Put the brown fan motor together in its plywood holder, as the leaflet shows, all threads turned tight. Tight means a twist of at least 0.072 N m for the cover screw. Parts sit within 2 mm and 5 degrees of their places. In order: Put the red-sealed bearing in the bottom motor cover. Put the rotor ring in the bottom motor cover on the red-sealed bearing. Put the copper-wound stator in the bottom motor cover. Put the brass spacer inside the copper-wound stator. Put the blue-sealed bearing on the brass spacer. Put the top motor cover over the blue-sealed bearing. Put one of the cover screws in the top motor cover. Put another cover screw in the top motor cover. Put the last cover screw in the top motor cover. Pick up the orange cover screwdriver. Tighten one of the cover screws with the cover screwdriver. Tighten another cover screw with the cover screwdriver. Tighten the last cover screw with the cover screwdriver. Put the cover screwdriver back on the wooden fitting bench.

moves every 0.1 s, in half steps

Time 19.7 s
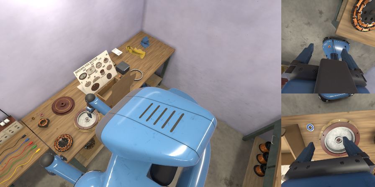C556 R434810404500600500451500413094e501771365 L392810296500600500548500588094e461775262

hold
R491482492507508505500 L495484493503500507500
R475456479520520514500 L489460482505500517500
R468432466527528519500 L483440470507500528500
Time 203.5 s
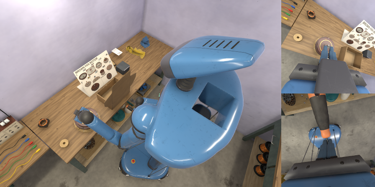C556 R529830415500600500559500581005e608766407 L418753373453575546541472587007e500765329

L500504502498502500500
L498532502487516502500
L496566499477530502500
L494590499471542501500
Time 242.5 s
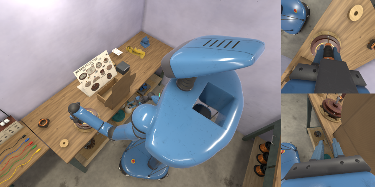C556 R507814426418555482450448569030e614761386 L413797375497600502402497518030e485758340

L500508498496614501500
L500508498496618499500
L498508498496618499500
L500508498496618501500
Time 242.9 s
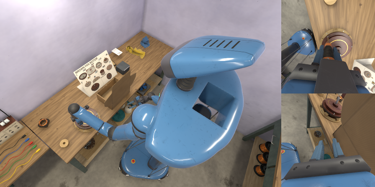C556 R507814426418555482450448569030e614761386 L413797374497600502450497586030e485758340

L500508498495618503500
L500508498495618503500
L498510498496618501500
L498510498494618501500
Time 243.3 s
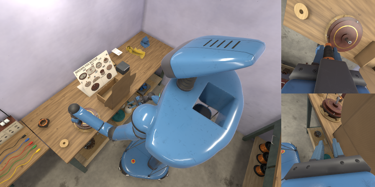C556 R507814426418555482450448569030e614761386 L413797374497600503535499594030e485758340

L498510498495618503500
L498510498495618503500
L498510498495618503500
L498510500495620503500
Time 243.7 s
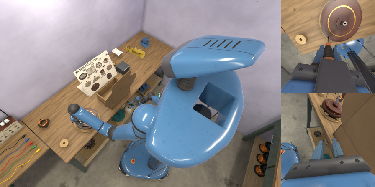C556 R507814426418555482450448569030e614761386 L413797374498600503595502532030e484758340

L498510500495618503500
L498510500495618503500
L498510500495618503500
L498510500495618503500
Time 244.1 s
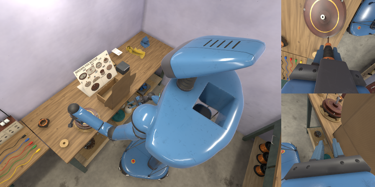C556 R507814426418555482450448569030e614761386 L413797375498600502584503447030e484757340

L498510500495618503500
L498510500497620504500
L498510500497620504500
L500510500497610504500
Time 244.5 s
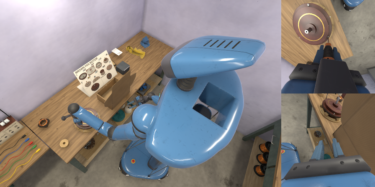C556 R507814425418555482450448569030e614761386 L413797375498600502511502401030e484757340

L500510500498570502500
hold
hold
hold
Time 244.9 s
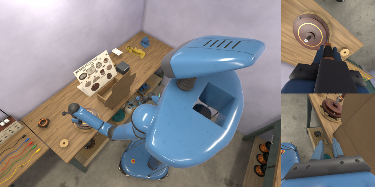C556 R507814426418555482450448569030e614761386 L413797375497600501481501402030e484757340

L498500500500492500500
L498492500502478500500
L498490500502440498500
L498492500502404498500
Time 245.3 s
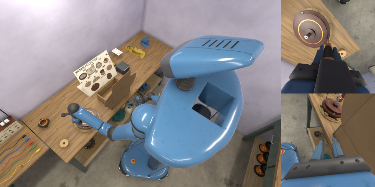C556 R507814426418555482450448569030e614761386 L413796375498600502504502400030e484758340

L500496500502390498500
L502498498502386498500
L500498498502386498500
L498500500502386498500
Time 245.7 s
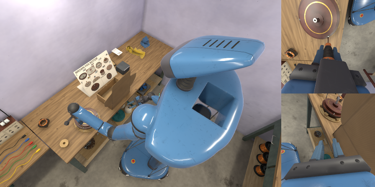C556 R507814426418555482450448569030e614761386 L413795374497600502578503438030e484757340

L498500500502384498500
L500498500502386498500
L502498498504386499500
L502498498504386499500
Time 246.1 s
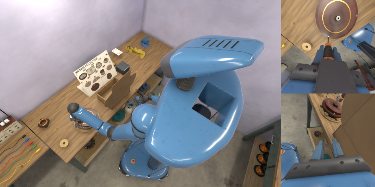C556 R507814426418555482450448569030e614761386 L413795374497600502598503520030e484757340

L502500498503386496500
L500500500503384496500
L500500500502384498500
L500498500504386499500
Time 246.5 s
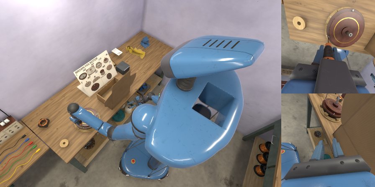C556 R507814426418555482450448569030e614761386 L413796374498600501547500588030e484757340

L502498500504386499500
L502500500502386498500
L502500500502386498500
L502498500502386498500
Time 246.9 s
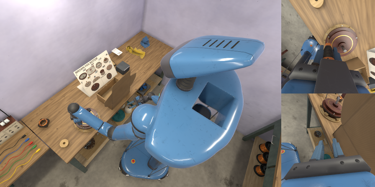C556 R507814426418555482450448569030e614761386 L413795374497600501463498593030e484758340

L502498500504386499500
L500500500504386499500
L500500500502384498500
L500500500502392498500
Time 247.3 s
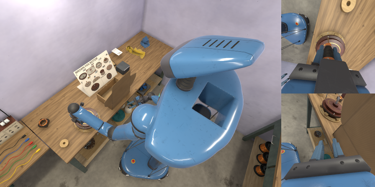C556 R507814426418555482450448569030e614761386 L413796374497600501405497532030e484758340

L502508500502434498500
L502516500502486500500
L500514500498546502500
L500510498496592501500
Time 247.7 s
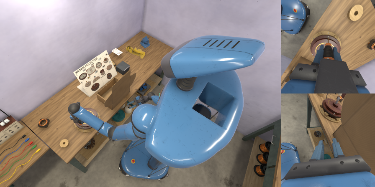C556 R507814426418555482450448569030e614761386 L413797375497600502402496518030e485758340

L500510498496614501500
L500510498496618501500
L498510498496618499500
L499510496496618501500
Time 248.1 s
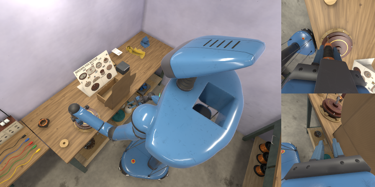C556 R507814426418555482450448569030e614761386 L413797375497600502450497586030e485758340

L501510496496620501500
L500510498493618503500
L498510498493618503500
L498510498494618501500
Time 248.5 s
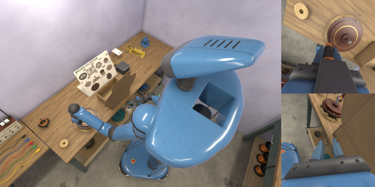C556 R507814426418555482450448569030e614761386 L413797375497600502535499594030e485758340

L498510498496620501500
L498510498495620503500
L498510498495618503500
L498510498495618503500
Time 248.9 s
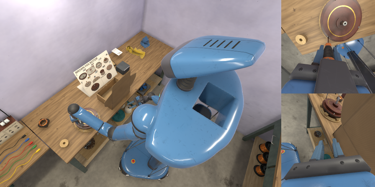C556 R507814425418555482450448569030e614761386 L413797374498600503595501532030e484758340

L498510500495618503500
L498510500495618503500
L498510500495620503500
L498510500495620503500
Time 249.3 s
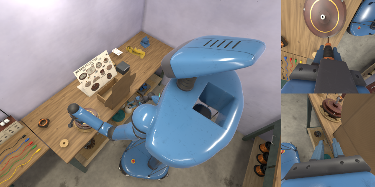C556 R507814426418555482450448569030e614761386 L413797375498600502584503446030e484757340

L498510500495618503500
L498510500497618504500
L500510500497620504500
L500510500497612504500
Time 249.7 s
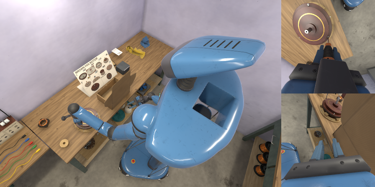C556 R507814425418555482450448569030e614761386 L413797375498600502511502401030e484757340

L500510500498570502500
hold
hold
L498510500500502500500
hold
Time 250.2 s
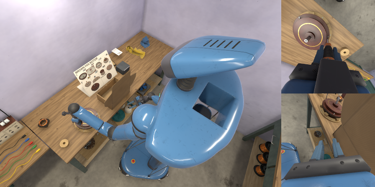C556 R507814425418555482450448569030e614761386 L413797375498600501481501402030e484757340

L498508500500500500500
L498500500500492500500
L498492500502478500500
L498490498502442500500
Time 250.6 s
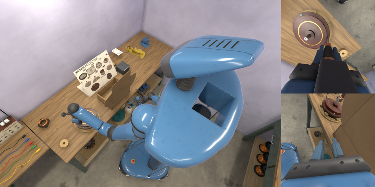C556 R507814426418555482450448569030e614761386 L413796375498600502495502400030e484758340

L500492500502404500500
L502498500502388498500
L500498498502386498500
L498498498502386498500
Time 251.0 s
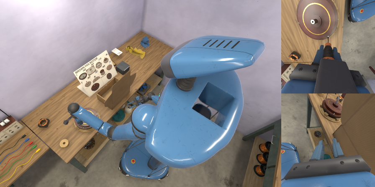C556 R507814426418555482450448569030e614761386 L413796374497600501571503430030e484757340

L498500500504386499500
L500500500504386499500
L502500498503386496500
L502498498503386496500
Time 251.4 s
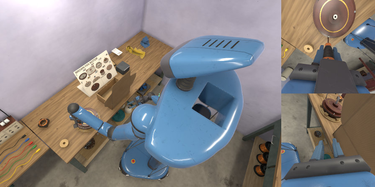C556 R507814426418555482450448569030e614761386 L413796374498600501600502509030e484757340

L500498500502386498500
L500498500502386498500
L502500500504384499500
L502500498504384499500
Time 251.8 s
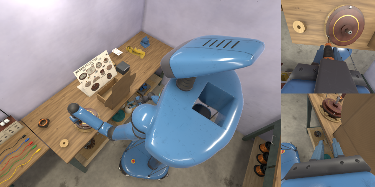C556 R507814426418555482450448569030e614761386 L413796374497600502557500582030e484758340

L500500498502386498500
L500498500502386498500
L502498500504386499500
L502500500504386499500
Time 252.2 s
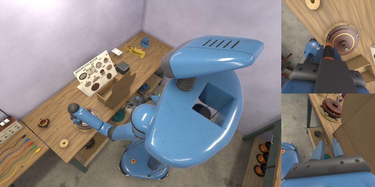C556 R507814426418555482450448569030e614761386 L413796374497600502474498596030e484758340

L502500500504386499500
L502498500502386498500
L502498500503386496500
L500500502504386499500
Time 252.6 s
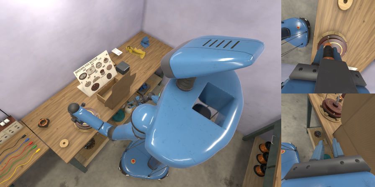C556 R507814426418555482450448569030e614761386 L413796374498600502409497542030e484758340

L500502502504392499500
L500510500502432498500
L500516498500484500500
L502512498498542502500
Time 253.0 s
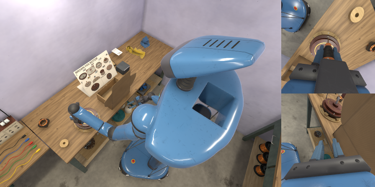C556 R507814426418555482450448569030e614761386 L413797374497600502400497509030e485758340

L502510498496586501500
L500510498496606501500
L498510498496610499500
L498510498496610499500
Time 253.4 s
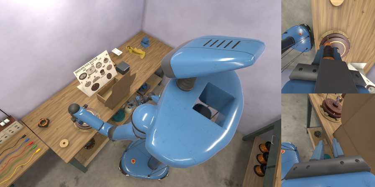C556 R507814426418555482450448569030e614761386 L413797374497600502435496576030e485758340

L501512496496610501500
L501512496495610503500
L500512498493608503500
L498512498494608501500
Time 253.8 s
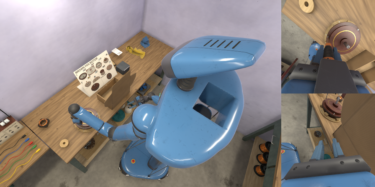C556 R507814426418555482450448569030e614761386 L413797375497600503511498599030e485758340

L498512498494610501500
L499512496496610501500
L499512496495610503500
L498512498493610503500
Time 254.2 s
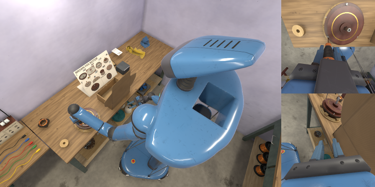C556 R507814426418555482450448569030e614761386 L413797374497600503580500560030e485758340

L498512498493610503500
L498512498495610503500
L498512498495612503500
L498512500495612503500
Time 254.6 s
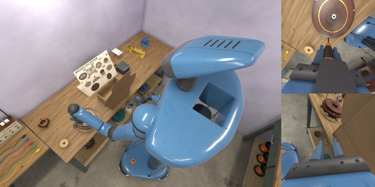C556 R507814425418555482450448569030e614761386 L413797374497600502599503483030e484758340

L498512500495612503500
L500512500495614503500
L500512500496606501500
L500512500496568501500
